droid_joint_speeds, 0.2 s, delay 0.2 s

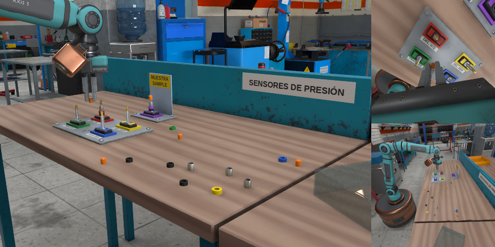R joints -24 11 92 0 77 130, 705 280 94, 0 0 -100, 96 -28 0, 11. Camera 543 -873 296, 36 90 -25, 92 -38 -2

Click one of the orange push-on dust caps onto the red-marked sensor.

[-0.04, 0.11, -0.13, 0.00, 0.03, -0.02, 1.00]
